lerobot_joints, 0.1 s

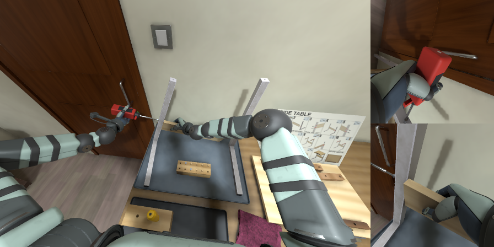R joints 105 -1 37 83 -6 23 9, 589 129 154, 6 74 -68, 100 1 10, 10, tips 13 24 104, 18 46 105, 3 48 105, -10 49 102. L joints 130 65 15 113 -22 34 73, 598 348 276, 90 -32 31, -42 -36 84, 9, tips 18 -26 100, 18 -51 104, 3 -46 100, -10 -53 101. Torso joints 709. Base. Head 6 48. Camera 133 10 700, 67 6 -74, 10 -100 0
{"right_j1.pos": 105.3, "right_j2.pos": -0.8, "right_j3.pos": 37.0, "right_j4.pos": 82.9, "right_j5.pos": -5.6, "right_j6.pos": 23.2, "right_j7.pos": 9.0, "right_grip.pos": 12, "right_thumb_x.pos": 12.9, "right_thumb_y.pos": 24.2, "right_thumb_z.pos": 103.9, "right_index_x.pos": 17.9, "right_index_y.pos": 45.7, "right_index_z.pos": 104.7, "right_middle_x.pos": 3.2, "right_middle_y.pos": 47.5, "right_middle_z.pos": 105.2, "right_ring_x.pos": -9.9, "right_ring_y.pos": 48.7, "right_ring_z.pos": 101.8, "left_j1.pos": 130.2, "left_j2.pos": 65.4, "left_j3.pos": 15.2, "left_j4.pos": 113.5, "left_j5.pos": -21.7, "left_j6.pos": 34.0, "left_j7.pos": 73.0, "left_grip.pos": 11, "left_thumb_x.pos": 17.5, "left_thumb_y.pos": -26.5, "left_thumb_z.pos": 100.5, "left_index_x.pos": 18.2, "left_index_y.pos": -50.7, "left_index_z.pos": 103.6, "left_middle_x.pos": 3.1, "left_middle_y.pos": -45.5, "left_middle_z.pos": 100.5, "left_ring_x.pos": -9.9, "left_ring_y.pos": -52.8, "left_ring_z.pos": 100.8, "t1.pos": 708.6, "forward.pos": 0.0, "left.pos": 0.0, "turn_left.pos": 0.0, "pan.pos": 5.5, "tilt.pos": 47.8}

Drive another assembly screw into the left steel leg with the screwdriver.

{"right_j1.pos": 104.9, "right_j2.pos": -0.8, "right_j3.pos": 37.3, "right_j4.pos": 82.9, "right_j5.pos": -5.5, "right_j6.pos": 24.2, "right_j7.pos": 9.5, "right_grip.pos": 0, "right_thumb_x.pos": 21.6, "right_thumb_y.pos": 70.2, "right_thumb_z.pos": 72.8, "right_index_x.pos": 15.7, "right_index_y.pos": 20.0, "right_index_z.pos": 88.7, "right_middle_x.pos": 3.9, "right_middle_y.pos": 34.3, "right_middle_z.pos": 97.9, "right_ring_x.pos": -9.5, "right_ring_y.pos": 40.7, "right_ring_z.pos": 98.2, "left_j1.pos": 130.5, "left_j2.pos": 65.4, "left_j3.pos": 15.2, "left_j4.pos": 113.5, "left_j5.pos": -21.2, "left_j6.pos": 33.9, "left_j7.pos": 73.3, "left_grip.pos": 0, "left_thumb_x.pos": 20.2, "left_thumb_y.pos": -61.5, "left_thumb_z.pos": 82.5, "left_index_x.pos": 15.2, "left_index_y.pos": -19.4, "left_index_z.pos": 88.5, "left_middle_x.pos": 3.2, "left_middle_y.pos": -43.2, "left_middle_z.pos": 99.4, "left_ring_x.pos": -9.0, "left_ring_y.pos": -47.8, "left_ring_z.pos": 99.3, "t1.pos": 708.6, "forward.pos": 0.0, "left.pos": 0.0, "turn_left.pos": 0.0, "pan.pos": 5.5, "tilt.pos": 47.8}
